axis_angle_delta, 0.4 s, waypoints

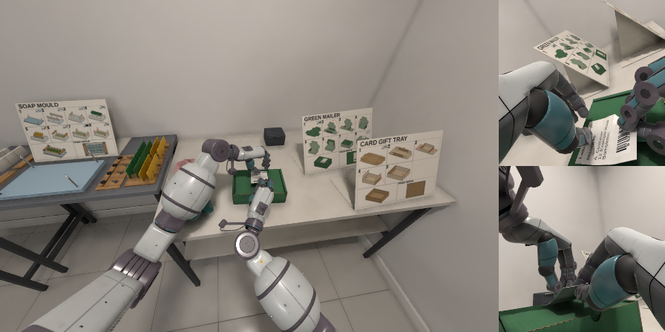R 689 -7 886, 95 3 -32, 28 -54 79, 0, tips 20 54 151, 28 66 154, 6 65 152. L 783 -11 888, 21 -32 -92, -52 77 -38, 19, tips 22 -38 153, 29 -77 155, 5 -78 154. Base. Head 4 42. Camera 216 6 1409, 74 5 -67, 7 -100 0

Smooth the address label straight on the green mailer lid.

right position: 0.0 0.0 0.0; thumb: 0.8 2.0 -0.8; index: 0.1 -2.2 -1.0; middle: 0.0 -0.2 -0.1
left position: 0.0 0.0 -0.7; gripper: 1.9; thumb: -0.1 0.0 0.0; index: 0.0 0.0 0.0; middle: 0.0 -0.1 0.0
